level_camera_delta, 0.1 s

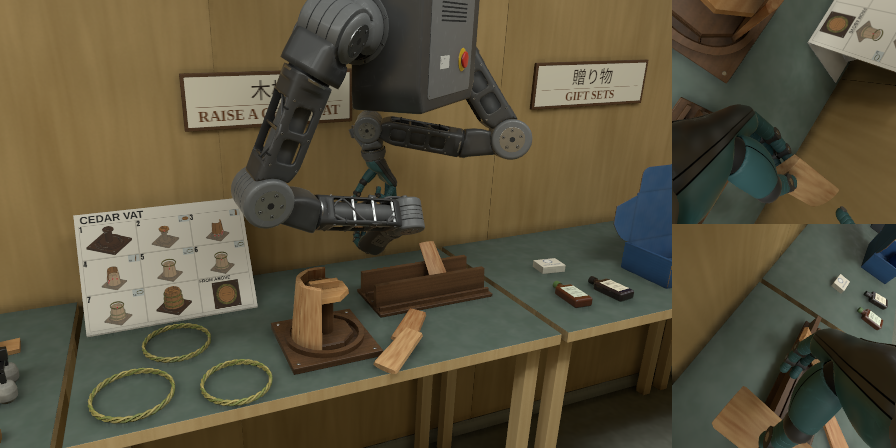R 90 447 1429, -40 91 -7, 86 40 31, 73, tips 15 2 125, 23 90 125, 6 90 125, -10 40 66. L 66 478 1323, -17 1 98, 40 -91 8, 7, tips 15 -36 124, 24 -59 125, 5 -58 124, -10 -43 56. Base. Camera 692, 0 33 94, 100 1 0

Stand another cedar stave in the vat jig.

R514493519500500500495t500503500i500499500m500499500r500500499 L490483481487524498493t502479491i498511496m500510495r500500500 B500500500
